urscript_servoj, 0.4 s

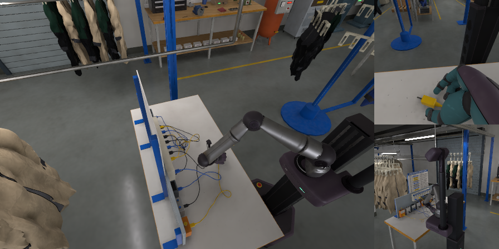R joints 43 75 25 73 125 -89 39, 375 -333 26, -24 -57 -79, -92 38 0, 16, tips 15 25 125, 15 69 125, 6 44 74, -10 40 66, -22 39 60. Torso joints 764. Base. Camera 814 190 1087, -24 -60 -76, -94 35 1
servoj([0.7478, 1.3097, 0.4290, 1.2788, 2.1800, -1.5547, 0.6778])
rq_move(211)
set_thumb([0.015, 0.025, 0.125])
set_index([0.015, 0.069, 0.125])
set_middle([0.006, 0.044, 0.074])
set_ring([-0.010, 0.040, 0.066])
set_little([-0.022, 0.039, 0.060])
set_torso([0.764])
set_base([0.000, 0.000, 0.0000])

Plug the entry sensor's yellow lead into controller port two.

servoj([0.7495, 1.3374, 0.4202, 1.2587, 2.1691, -1.5408, 0.6741])
rq_move(210)
set_thumb([0.016, 0.024, 0.125])
set_middle([0.006, 0.043, 0.074])
set_little([-0.021, 0.039, 0.059])
